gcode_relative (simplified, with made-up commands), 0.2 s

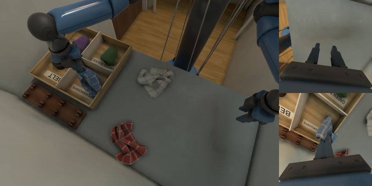R 525 -360 221, 0 1 -100, -69 72 1, 2. L 371 312 186, 0 0 -100, 100 3 0, 36. Base. Camera 665 47 731, -31 -22 -93, -49 87 -4

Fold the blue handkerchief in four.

T1 G91 G1 X-1.2 Y-11.6 Z-8.6 A-0.5 B0.1 C-3.5 S0.5
